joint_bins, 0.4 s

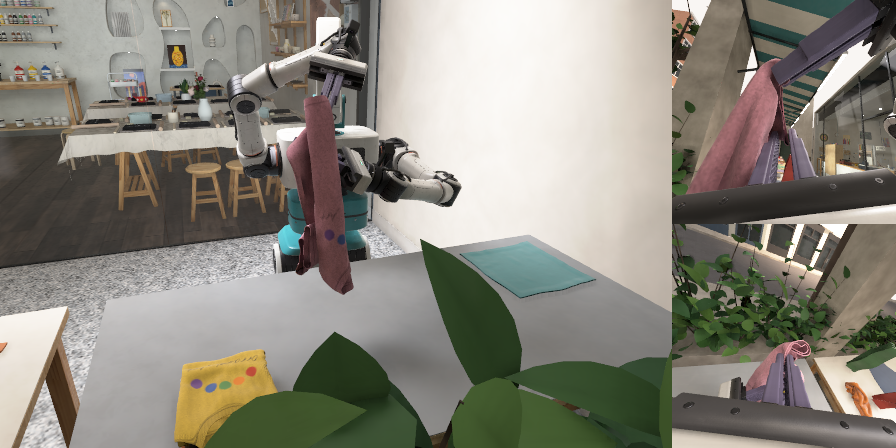R joints 139 10 -89 71 70 -106 59, 557 -118 1345, 79 -38 -47, -31 -92 22, 4. L joints 81 11 -67 72 10 27 91, 550 -177 1263, 8 -89 45, -97 3 25, 18. Torso joints 284. Base. Camera 1498 -323 1478, -90 22 -38, 24 97 0

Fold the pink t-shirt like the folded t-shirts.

128 128 128 128 128 128 128 0 128 126 128 125 128 128 127 9 128 128 128 128
